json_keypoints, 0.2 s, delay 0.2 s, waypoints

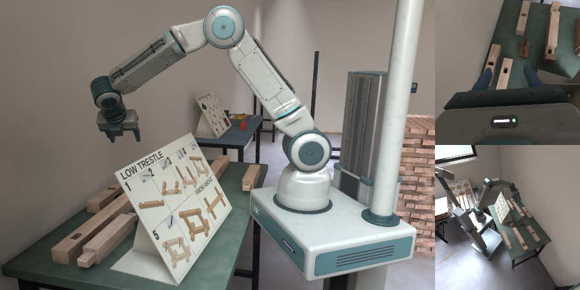R 529 -316 262, -19 -66 -73, -97 25 2, 71. Base. Camera 541 771 526, -27 -92 -27, -96 29 0
{"arm": {"points": [551.6, -237.0, 349.5, 573.2, -327.2, 260.8, 485.1, -304.6, 263.1]}, "base": [0.0, 0.0, 0.000]}

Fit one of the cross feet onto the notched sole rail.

{"arm": {"points": [617.6, -278.8, 260.4, 628.9, -362.3, 163.6, 546.3, -323.9, 163.7]}, "base": [0.9, 0.0, 0.001]}
